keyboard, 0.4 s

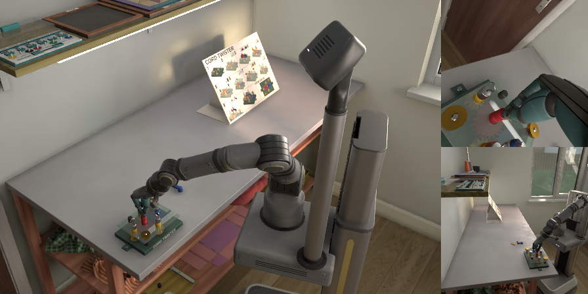R -242 1018 1117, 0 100 0, -89 0 45, 0, tips 13 35 105, 14 43 105, 5 37 62. Base. Camera 1110, 0 57 82, 100 0 0

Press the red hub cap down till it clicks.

> f12 thumb -1 -4 1 index -1 2 1 middle 0 0 1
